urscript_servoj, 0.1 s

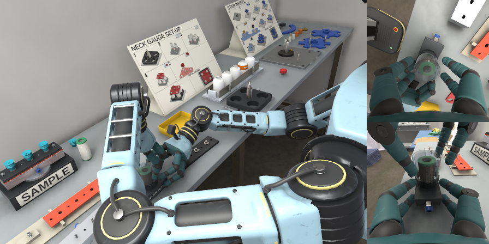R joints 40 0 -43 70 -96 57 -153, 506 175 37, 1 94 -34, 100 -1 0, 42, tips 19 -29 131, 19 29 131, -19 33 132, -19 -32 132. L joints 76 45 -67 94 -99 104 73, 507 214 88, 0 0 -100, 89 45 0, 53, tips 18 35 131, 19 -35 131, -19 -35 131, -19 35 131. Torso joints 646. Base. Camera 28 540 608, 58 -60 -56, -76 -65 -9
servoj([0.6920, 0.0069, -0.7457, 1.2217, -1.6691, 0.9943, -2.6681]) # right
rq_move(159) # right
set_thumb([0.019, -0.029, 0.131]) # right
set_index([0.019, 0.029, 0.131]) # right
set_middle([-0.019, 0.033, 0.132]) # right
set_ring([-0.019, -0.032, 0.132]) # right
servoj([1.3256, 0.7770, -1.1680, 1.6485, -1.7328, 1.8077, 1.2818]) # left
rq_move(133) # left
set_thumb([0.018, 0.035, 0.131]) # left
set_index([0.019, -0.035, 0.131]) # left
set_middle([-0.019, -0.035, 0.131]) # left
set_ring([-0.019, 0.035, 0.131]) # left
set_torso([0.646])
set_base([0.000, 0.000, 0.0000])

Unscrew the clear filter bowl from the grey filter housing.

servoj([0.6931, 0.0068, -0.7453, 1.2206, -1.6671, 0.9973, -2.6664]) # right
rq_move(160) # right
set_middle([-0.019, -0.009, 0.115]) # right
set_ring([-0.019, 0.009, 0.115]) # right
servoj([1.3432, 0.7837, -1.1915, 1.6504, -1.7177, 1.7968, 0.6302]) # left
rq_move(134) # left
set_index([0.019, -0.034, 0.131]) # left
set_base([0.000, 0.000, -0.0001])
